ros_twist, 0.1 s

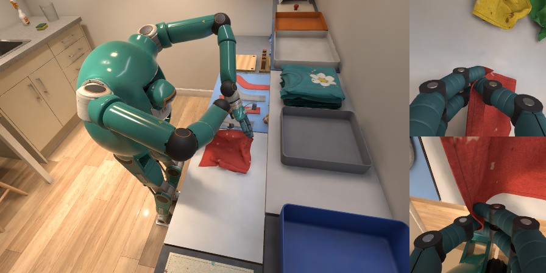R 331 24 115, -29 32 -90, 0 -94 -33, 0, tips 0 -2 144, 12 3 146, -12 3 147. L 512 30 116, 45 -31 -84, 1 -94 35, 0, tips 0 2 144, 12 0 146, -12 -1 146. Base. Camera 526 -729 877, -20 67 -71, 97 22 -7

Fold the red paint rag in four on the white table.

right_twist: {linear: {x: -0.005, y: 0.040, z: -0.027}, angular: {x: 0.00, y: 0.00, z: 0.00}}
right_gripper: {position: 0.000}
right_thumb: {thumb_x: 0.000, thumb_y: 0.000, thumb_z: 0.000}
right_index: {index_x: 0.000, index_y: 0.000, index_z: 0.000}
right_middle: {middle_x: 0.000, middle_y: 0.000, middle_z: 0.000}
left_twist: {linear: {x: 0.001, y: 0.033, z: -0.021}, angular: {x: 0.00, y: 0.00, z: 0.00}}
left_gripper: {position: 0.000}
left_thumb: {thumb_x: 0.000, thumb_y: 0.000, thumb_z: 0.000}
left_index: {index_x: 0.000, index_y: 0.000, index_z: 0.000}
left_middle: {middle_x: 0.000, middle_y: 0.000, middle_z: 0.000}
cmd_vel: {linear: {x: 0.000, y: 0.000}, angular: {z: 0.00}}
